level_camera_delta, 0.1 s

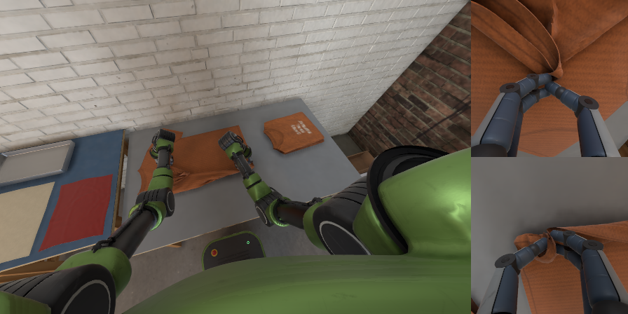R 47 802 432, 4 99 -14, -97 1 -26, 1, tips 0 -8 142, 12 9 144, -12 10 144. L -408 823 463, 0 100 0, -96 0 -26, 0, tips 0 2 141, 12 -5 144, -12 -3 143. Base. Head -15 58. Camera 855, 0 85 53, 100 0 0

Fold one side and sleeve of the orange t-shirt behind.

R497504514505500503499t500515492i500488495m500487495 L500500500t500486492i500513494m500511494 B500500500
